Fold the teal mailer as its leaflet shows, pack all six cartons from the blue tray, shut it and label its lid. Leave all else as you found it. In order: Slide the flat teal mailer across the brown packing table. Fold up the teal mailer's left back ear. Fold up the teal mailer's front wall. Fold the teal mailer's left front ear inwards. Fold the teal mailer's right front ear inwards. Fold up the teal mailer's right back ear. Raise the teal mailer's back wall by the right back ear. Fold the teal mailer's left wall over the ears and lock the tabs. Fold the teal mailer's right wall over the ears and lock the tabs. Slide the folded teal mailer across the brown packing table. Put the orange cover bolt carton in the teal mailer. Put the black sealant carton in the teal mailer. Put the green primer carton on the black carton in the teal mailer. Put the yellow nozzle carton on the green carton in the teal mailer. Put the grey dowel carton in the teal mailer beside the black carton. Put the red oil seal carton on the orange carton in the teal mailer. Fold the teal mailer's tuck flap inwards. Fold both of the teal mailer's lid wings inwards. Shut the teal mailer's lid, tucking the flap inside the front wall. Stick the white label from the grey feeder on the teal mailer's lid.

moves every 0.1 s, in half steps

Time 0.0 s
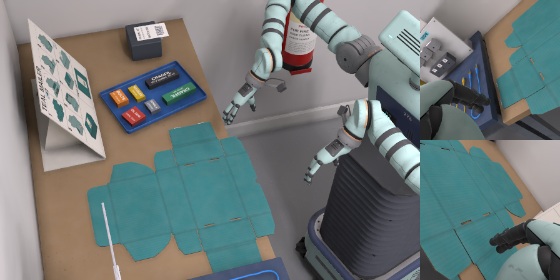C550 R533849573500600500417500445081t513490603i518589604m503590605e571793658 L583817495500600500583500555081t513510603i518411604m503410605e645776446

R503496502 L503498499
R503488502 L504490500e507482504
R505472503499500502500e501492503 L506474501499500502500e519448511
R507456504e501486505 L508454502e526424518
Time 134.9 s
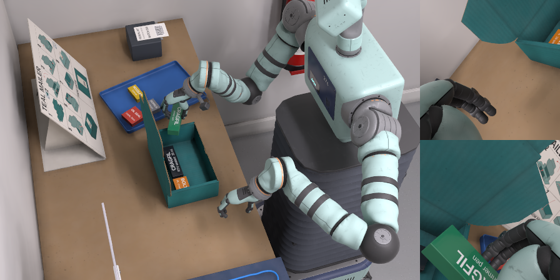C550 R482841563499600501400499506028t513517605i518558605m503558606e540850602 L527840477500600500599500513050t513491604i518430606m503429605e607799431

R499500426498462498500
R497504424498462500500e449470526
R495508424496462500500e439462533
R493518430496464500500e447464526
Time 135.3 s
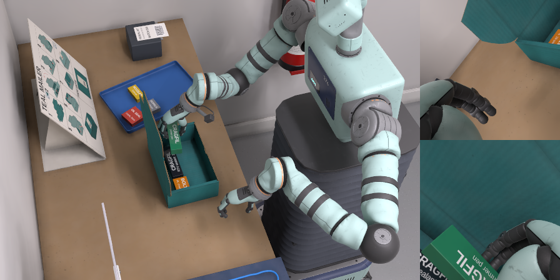C550 R481844545499600501403500478028t513517605i518558605m503558606e530843605 L527840477500600500599500513050t513491604i518430606m503429605e607799431

R494538452498474498500e471480525
R497556476496486498500
R500564492496494500500
R500562502
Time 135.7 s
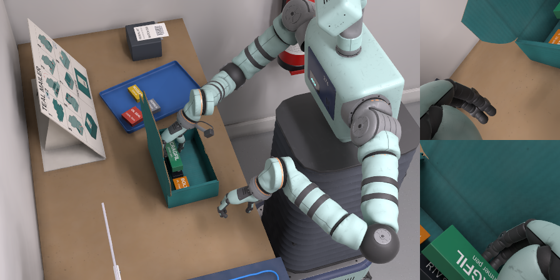C550 R480856540500600501405500468028t513517605i518558605m503558606e527842610 L527840477500600500599500513050t513491604i518430606m503429605e607799431

R500546504
R500530504
hold
R502508504t501514497i499492498m500495498
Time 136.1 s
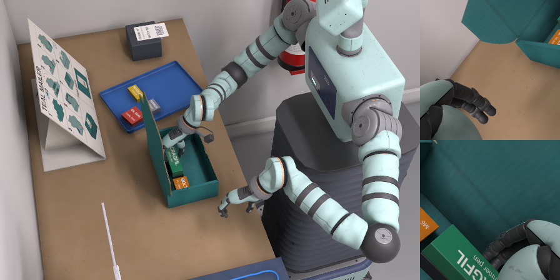C550 R480861540499600500405499468028t512517605i518558605m503558605e528843613 L528840477500600500599500513050t513491604i518430606m503429605e607799431

Rt500505500i500497500m500498500
Rt500499500i500501500m500501500
Rt500499500i500501500m500501500
Rt500498500i500502500m500502500
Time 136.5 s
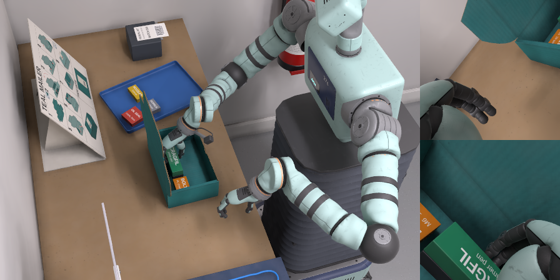C550 R480862540500600500405500468032t512515605i518560605m503560605e528843613 L527840477500600500599500513050t513491604i518430606m503429605e607799431

Rt500498500i500502500m500502500
Rt500495500i500505500m500507500
Rt500497500i500505500m500506500
Rt500499500m500504500
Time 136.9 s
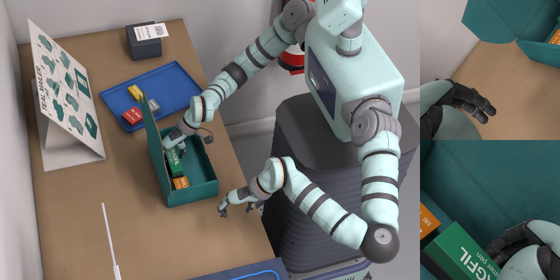C550 R480862540500600500405500468041t512511605i518565605m503566605e529843613 L527840477500600500599500513050t513491604i518430606m503429605e607799431

hold
hold
hold
R500464502
R502430504t501499500i500503500m500502500
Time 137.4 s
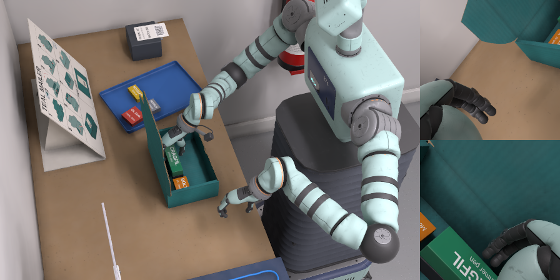C550 R480857540500600500405500468042t512512605i518566605m503566605e528843612 L527840477500600500599500513050t513491604i518430606m503429605e607799431

R505416516t500496500i500505500m500504500e485484485
R508418534500498500500m500504500
R509446568500494500500
R508482596502492500500
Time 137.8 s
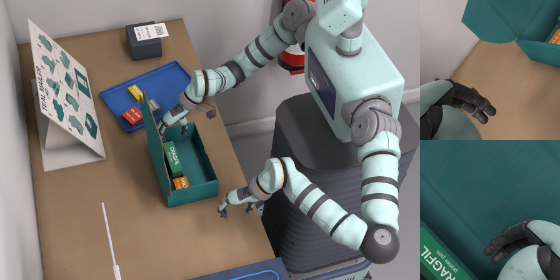C550 R481844550499600499406499465049t512508605i518570605m503570605e527842613 L527840477500600500599500513050t513491604i518430606m503429605e607799431

R495500608502490500500
R477506607502490500500
R461510600500490498500
R448512594500490498500
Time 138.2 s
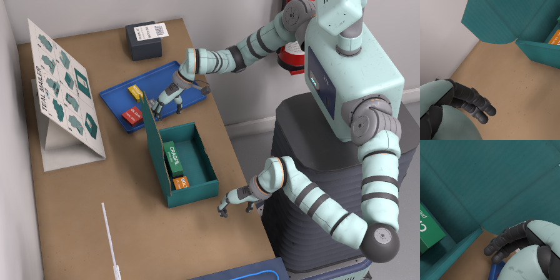C550 R475846573500600499409500458050t512508605i518570605m503570605e530843632 L527840477500600500599500513050t513491604i518430606m503429605e607799431

R438512589502490500500
R434514585500490502500
R432514583500490502500
R434514581500490500500
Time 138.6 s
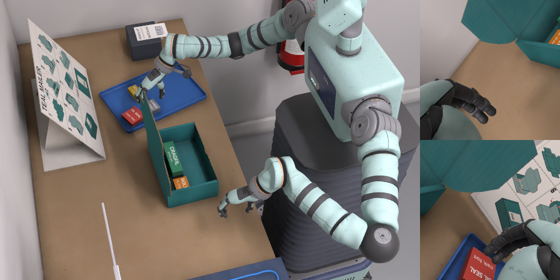C550 R460850591500600500413500451050t512508605i518570605m503571605e530839645 L527840477500600500599500513050t513491604i518430606m503429605e607799431

R436514583500490500500e493484522
R440514587500490502500
R448514590500490502500
R460512588502490502500
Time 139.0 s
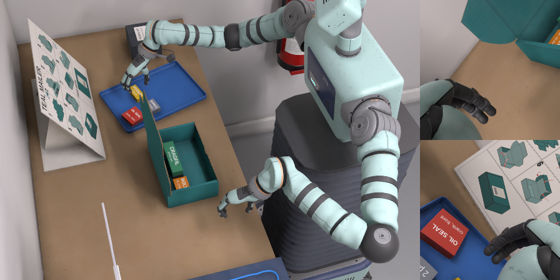C550 R447854610500600499417500444050t512508605i518570605m503571605e529834651 L527840477500600500599500513050t513491604i518430606m503429605e607799431

R479508557
hold
hold
R502496498500500500500
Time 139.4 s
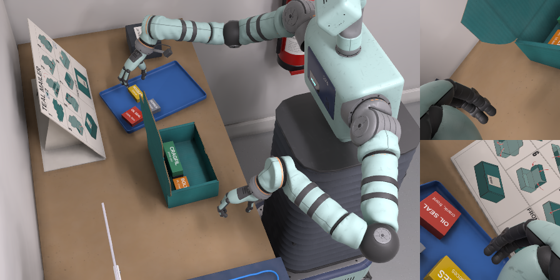C550 R445854615500600500418500443050t512508605i518570605m503571605e529833653 L527840477500600500599500513050t513491604i518430606m503429605e607799431

hold
hold
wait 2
R504496498
hold
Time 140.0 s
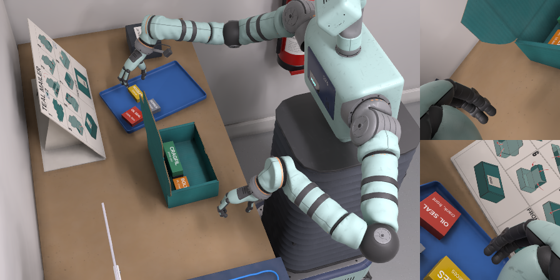C550 R445854615500600500418500443050t512508605i518570605m503571605e529833653 L527840477500600500599500513050t513491604i518430606m503429605e607799431

hold
hold
R502522498
R504544498
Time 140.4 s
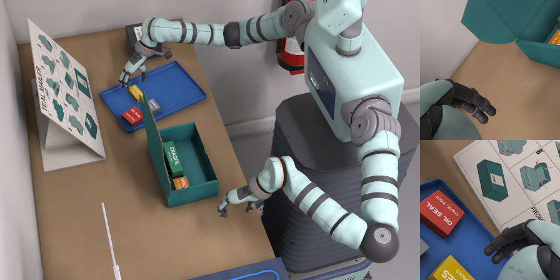C550 R445858614500600500418500442050t512508605i518570605m503571605e529834652 L527840477500600500599500513050t513491604i518430606m503429605e607799431

R504544500
R504538500
R502532500
R502526500
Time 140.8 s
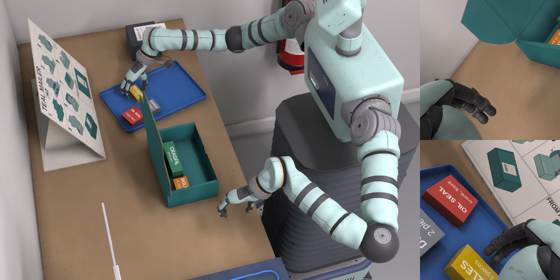C550 R446867614500600500418500442050t512508605i518570605m503571605e531837651 L527840477500600500599500513050t513491604i518430606m503429605e607799431

R502514500
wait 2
Rt500502500i500497500m500497500
Rt500505500i500495500m500495500
Ri500495500m500495500
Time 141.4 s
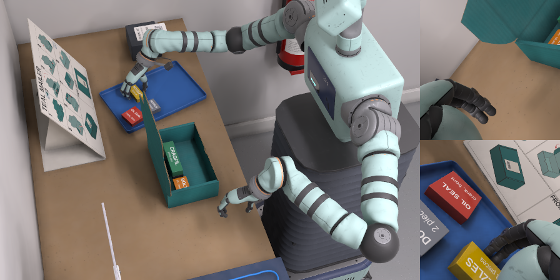C550 R446868614500600500418500443046t512510605i518568605m503568605e532838650 L527840477500600500599500513050t513491604i518430606m503429605e607799431

Ri500495500m500495500
Rt500504500i500495500m500495500
Rt500504500i500495500m500495500
Rt500504500i500495500m500495500
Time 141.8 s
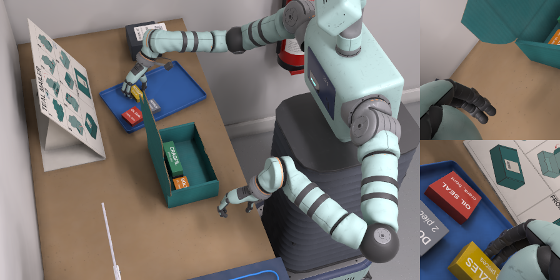C550 R446868614500600500418500443035t512515605i518562605m503562605e532838650 L527840477500600500599500513050t513491604i518430606m503429605e607799431

Rt500505500i500495500m500495500
Rt500505500i500495500m500495500
Rt500502500i499500500m500499500
Rt501508498i500497499m500498499
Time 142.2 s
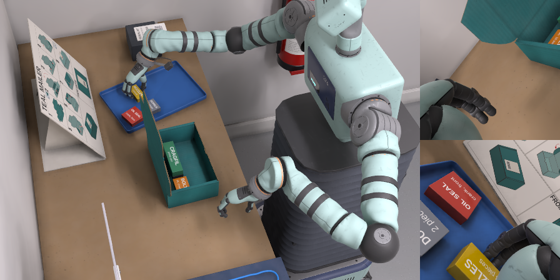C550 R446868614500600500418500443029t512516605i518558606m503558606e532838650 L527840477500600500599500513050t513491604i518430606m503429605e607799431

Rt501514497i500493498m500496498
Rt501518495i500489497m500494497
Rt501516496
Rt501517496i499489497m501493498
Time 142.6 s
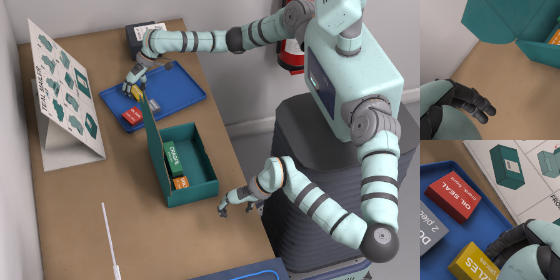C550 R446868614500600500418500443027t513519604i518558605m503558605e532838650 L527840477500600500599500513050t513491604i518430606m503429605e607799431

hold
hold
R502466502e492494498
R504434498e486484503
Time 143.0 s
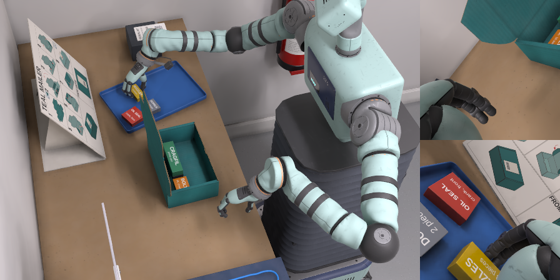C550 R446865614500600500418500443027t513519605i517558605m504558605e532837650 L527840477500600500599500513050t513491604i518430606m503429605e607799431

R511422481
R520422461500504500500
R535442438500508500500
R548464422500508500500
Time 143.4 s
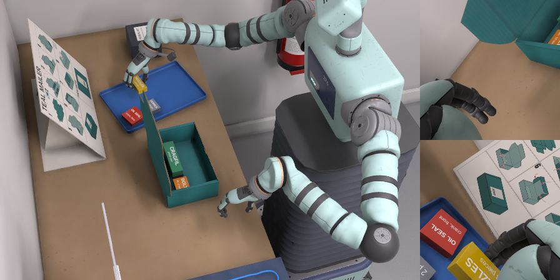C550 R450851606500600500416500445026t513519605i517558605m504558605e529834651 L527840477500600500599500513050t513491604i518430606m503429605e607799431

R558474415500510500500e499516472
R560476415500510498500e496516466
R562478415498510498500e492512462
R562480415498510500500e492512458
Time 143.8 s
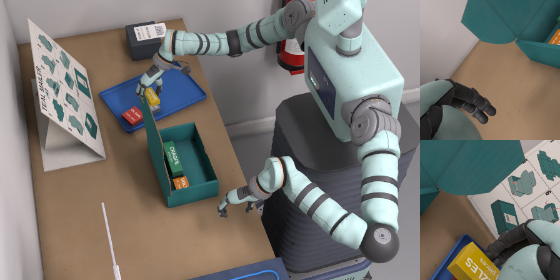C550 R463846587500600500412500452026t513519605i517558605m504558605e529837644 L527840477500600500599500513050t513491604i518430606m503429605e607799431

R560482415500510500500e488512451
R558484413500510498500e485510441
R552488410500510498500e487508431
R546492406500510498500e490506420
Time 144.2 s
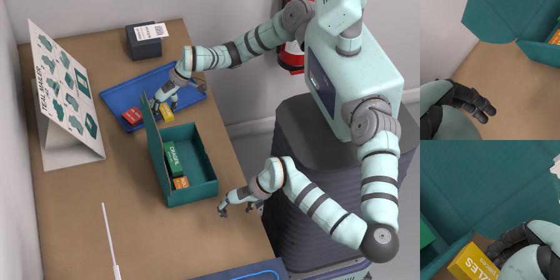C550 R475843568500600500409500459026t513519605i517558605m504558605e526840632 L527840477500600500599500513050t513491604i518430606m503429605e607799431

R536498402500510500500
R525504401498510500500
R512516407498508500500
R500528420498508500500
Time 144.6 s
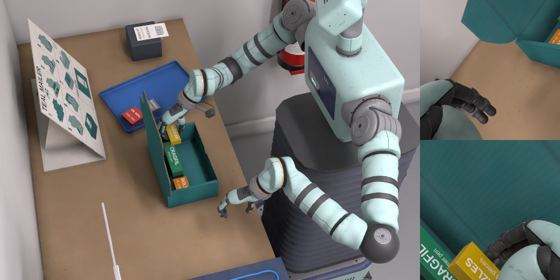C550 R480845546500600500406500466026t513519605i517558605m504558605e525840613 L527840477500600500599500513050t513491604i518430606m503429605e607799431

R498544454
R499552488
R500544504
R502528506
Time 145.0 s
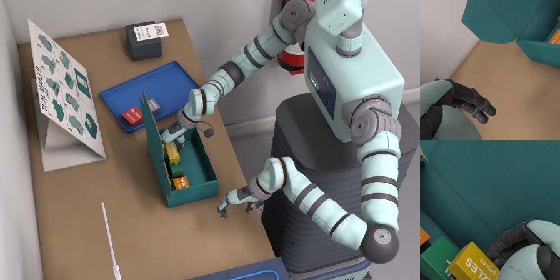C550 R480855540500600500405500468026t513519605i517558605m504558605e526841611 L527840477500600500599500513050t513491604i518430606m503429605e607799431

R502512504
R502502502500500500500t500513497i500492498m500495498
Rt500504499i500497499m500498499
Rt500499500i500501500m500501500
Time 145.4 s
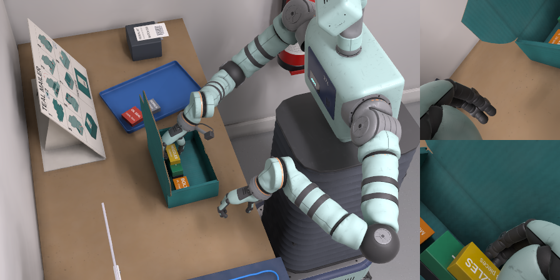C550 R480857540500600500405500468027t512518605i518558605m504558605e527841612 L527840477500600500599500513050t513491604i518430606m503429605e607799431

Rt500499500m500501500
Rt500499500i500502500m500502500
Rt500498500i500503500m500503500
Rt500496500i500505500m500505500
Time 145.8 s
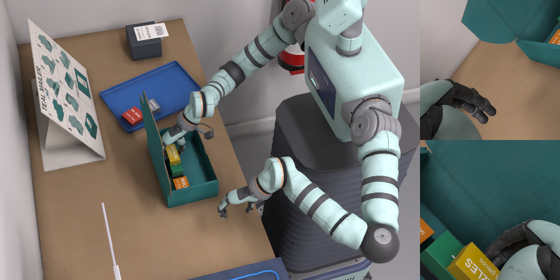C550 R480857540500600500405500468033t512515605i518561605m504561605e527841612 L527840477500600500599500513050t513491604i518430606m503429605e607799431

hold
Rt500498500m500503500
hold
Rt501501500i500501500
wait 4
R500498504
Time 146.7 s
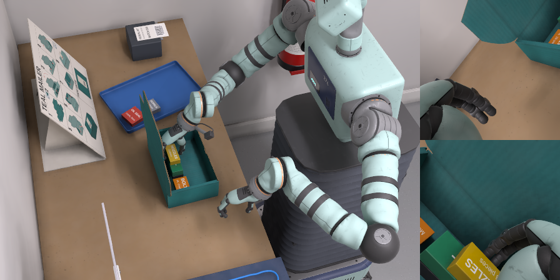C550 R480857540500600500405500468039t513514605i518565605m504565605e527841612 L527840477500600500599500513050t513491604i518430606m503429605e607799431

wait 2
R500496502
hold
R502492502
R502464502e488490493
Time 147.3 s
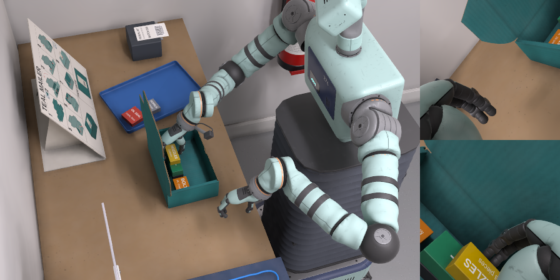C550 R480857540500600500405500468039t513514605i518565605m504565605e526841612 L527840477500600500599500513050t513491604i518430606m503429605e607799431

R502438508t500497500i500503500m500503500e483484487
R510436534500498500500t500494500i500505500m500506500
R517446561500494500500i500505500m500505500
R514470587500490500500
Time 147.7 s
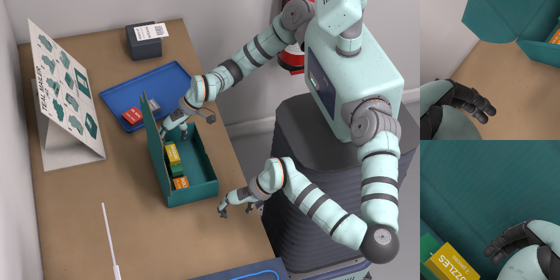C550 R482845546500600500406500466047t513509605i518569605m504570605e525841614 L527840477500600500599500513050t513491604i518430606m503429605e607799431

R503494602500488500500
R485508605502488500500
R467514602502486500500
R452516594502486498500
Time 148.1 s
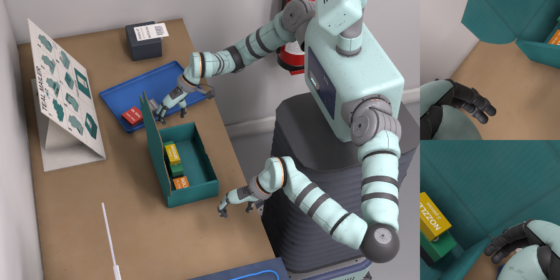C550 R478846568499600500410499457050t513508605i518570605m504571605e529842634 L527840477500600500599500513050t513491604i518430606m503429605e607799431

R444520589500486498500
R442522589500486500500
R446522589500488502500
R452522590500488502500e518492541
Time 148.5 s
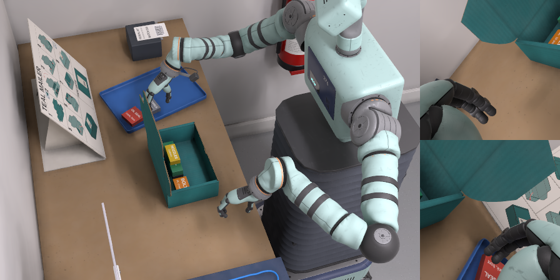C550 R466851588500600500415500448050t513508605i518571605m504571605e532839648 L527840477500600500599500513050t513491604i518430606m503429605e607799431

R460522588500488502500e518494533
R478514555
R495502518
hold
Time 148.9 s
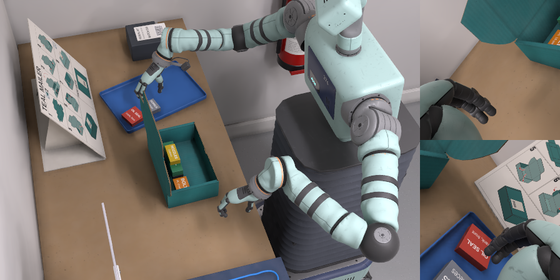C550 R460854600500600499418499443050t513508605i518571605m504571605e534838653 L527840477500600500599500513050t513491604i518430606m503429605e607799431

hold
hold
hold
hold
R504498500
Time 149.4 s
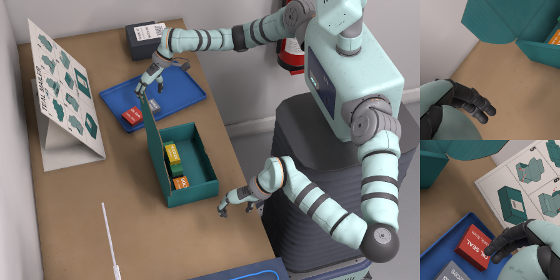C550 R460854600499600500418499443050t513508605i518571605m504571605e534838653 L527840477500600500599500513050t513491604i518430606m503429605e607799431

hold
hold
hold
R500522500
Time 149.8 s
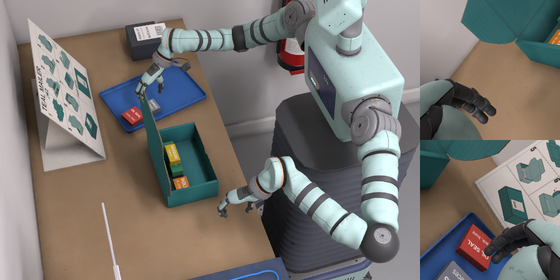C550 R460855599499600500418499443050t513508605i518571605m504571605e534838653 L527840477500600500599500513050t513491604i518430606m503429605e607799431

R498544500500498498500
R500544502
R502538502500500500500
R502532502
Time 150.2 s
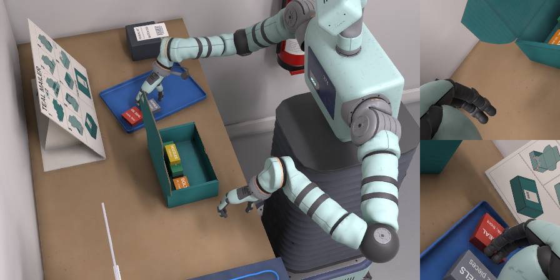C550 R460865600501600500418500443050t513508605i518571605m504571605e537841651 L527840477500600500599500513050t513491604i518430606m503429605e607799431

R502526500
R502514500
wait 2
Rt500503500i500497500m500497500
Rt500506500i500494500m500495500
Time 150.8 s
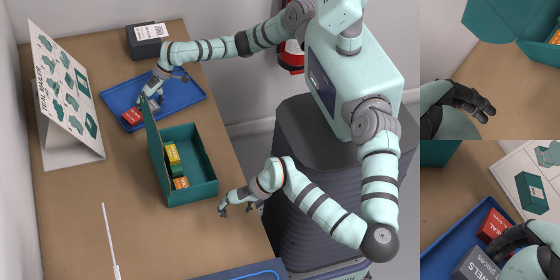C550 R460868599500600500418500443049t513509605i518570605m504570605e538842651 L527840477500600500599500513050t513491604i518430606m503429605e607799431

Rm500495500
Rt500505500i500495500m500495500
Rt500504500i500495500m500495500
Rt500504500m500495500
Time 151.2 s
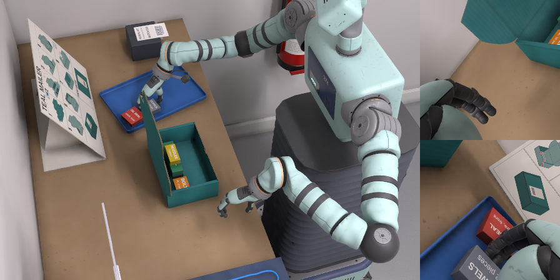C550 R460868599500600500418500443036t513515605i518563605m504563605e538842651 L527840477500600500599500513050t513491604i518430606m503429605e607799431

Rt500504500i500496500m500495500
Rt500499500i500501500m500497500
Rt500506499i500497500m500499500
Rt501513498i500493499m500497499
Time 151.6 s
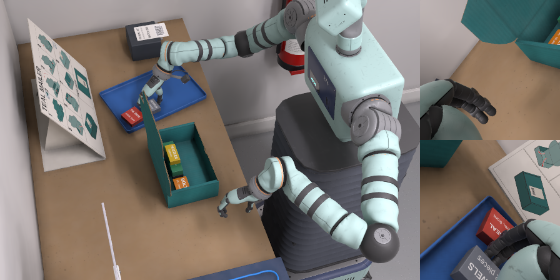C550 R460868599500600500418500443034t513515605i518562605m504561606e538842651 L527840477500600500599500513050t513491604i518430606m503429605e607799431

Rt501518496i500490498m500496498
Rt501516496m500495498
Rt501517496i500488497m500493498
hold
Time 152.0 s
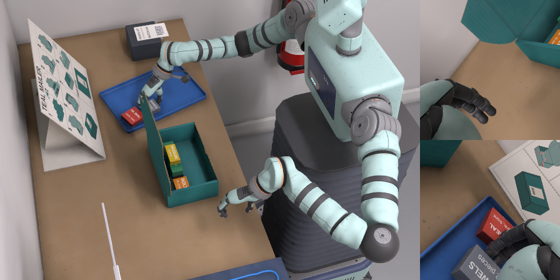C550 R460868599500600500418500443031t513517604i518561605m504561605e538842651 L527840477500600500599500513050t513491604i518430606m503429605e607799431

hold
R502466500
R504434498
R511422487500492500500e472476503
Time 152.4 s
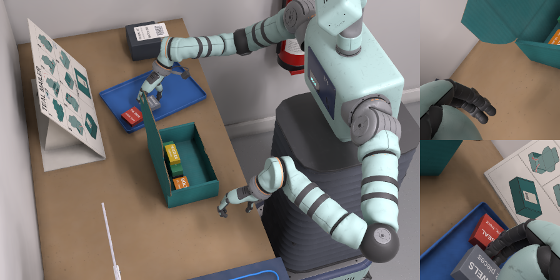C550 R460861599500600500418500443031t513517604i518560605m504561605e536840652 L527840477500600500599500513050t513491604i518430606m503429605e607799431

R521424473500482500500e470476499
R530444459500472500500e474482495
R536464446500466500500e479488489
R539474440500464500500e479492481
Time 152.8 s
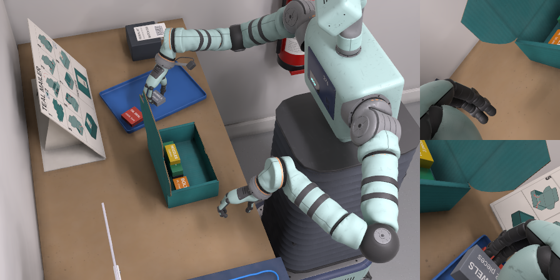C550 R466849591500600500430500428031t513517604i518560605m504561605e531836651 L527840477500600500599500513050t513491604i518430606m503429605e607799431

R539476440500462498500e479492479
R539480440500462498500e477492475
R539480438498462500500e477494471
R537480438498462500500e476494467
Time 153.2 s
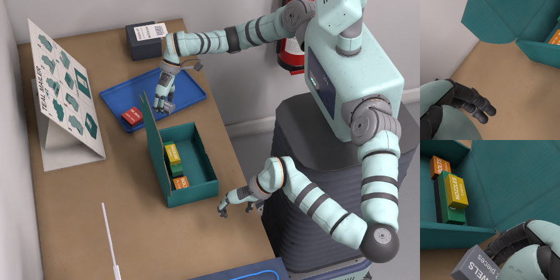C550 R474845577500600501453500412031t513517604i518560605m504561605e527835646 L527840477500600500599500513050t513491604i518430606m503429605e607799431

R535482436500462498500e474492463
R535486436500464498500e476492459
R537488436498464500500e478494457
R537490436498462500500e480494453
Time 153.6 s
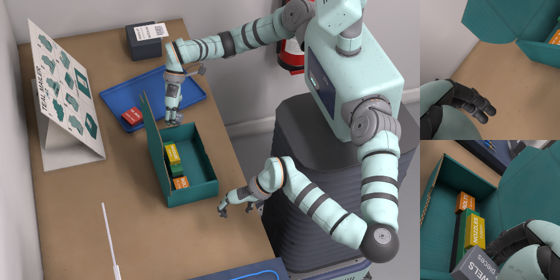C550 R482843563500600501480500402031t513517604i518560605m504561605e521833638 L527840477500600500599500513050t513491604i518430606m503429605e607799431

R535492436500464500500e482496447
R533496434500464500500
R535500434498464500500
R535504432498464500500
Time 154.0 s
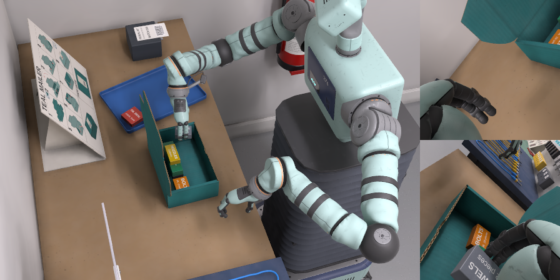C550 R489843548500600500508501400031t513517604i518560605m504561605e518832626 L527840477500600500599500513050t513491604i518430606m503429605e607799431

R533512434500464500500
R530528447500470500500e507510444
R522546463498478500500e520524457
R513560481e527530477
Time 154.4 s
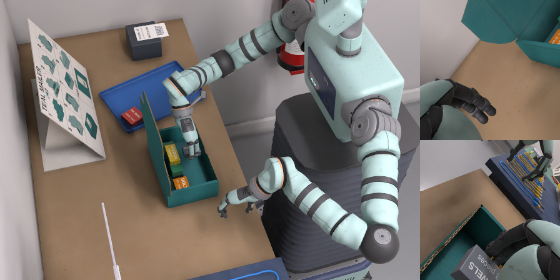C550 R495849536500600501531501405031t513517604i518560605m504561605e519833615 L527840477500600500599500513050t513491604i518430606m503429605e607799431

R506566496e530532489
R502564502500500500500e528532495
R500558504e524526495
R500544502
